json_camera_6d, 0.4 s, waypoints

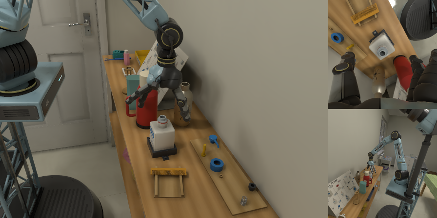R -3 0 986, -6 84 54, -91 -26 31, 152, tips 0 -91 177, 30 125 157, 0 90 179, -30 123 159. Base. Camera 714, 4 -84 -53
{"arm": {"position": [-0.003, 0.000, 0.986], "rotation": [-0.403, 0.472, -0.784, -0.913, -0.261, 0.313], "gripper": 0.152, "thumb": [0.000, -0.091, 0.177], "index": [0.030, 0.125, 0.157], "middle": [0.000, 0.090, 0.179], "ring": [-0.030, 0.123, 0.159]}, "base": [0.000, 0.000, 0.000]}

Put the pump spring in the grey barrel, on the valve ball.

{"arm": {"position": [0.004, -0.022, 0.965], "rotation": [-0.411, 0.470, -0.781, -0.910, -0.265, 0.319], "gripper": 0.142, "thumb": [0.000, -0.082, 0.176], "index": [0.030, 0.124, 0.156], "middle": [0.000, 0.080, 0.177], "ring": [-0.030, 0.125, 0.157]}, "base": [-0.001, 0.000, 0.001]}
